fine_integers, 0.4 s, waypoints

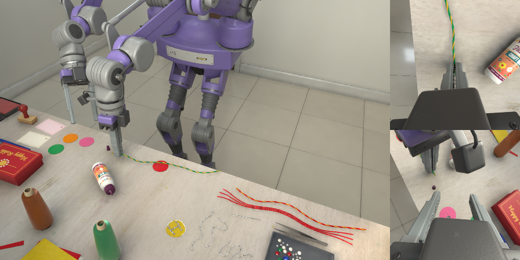R 684 -10 99, 48 45 -75, 82 -54 20, 51. L 693 97 23, 5 1 -100, 98 18 5, 2. Camera 1184 557 598, -72 -33 -61, -42 91 1
68415,-1020,9900,-24159,-14201,-10320,5100,69275,9735,2301,19880,23861,627,212

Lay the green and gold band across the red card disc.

68389,-1008,9916,-24153,-14202,-10326,5100,69272,9333,1640,19881,23843,617,46
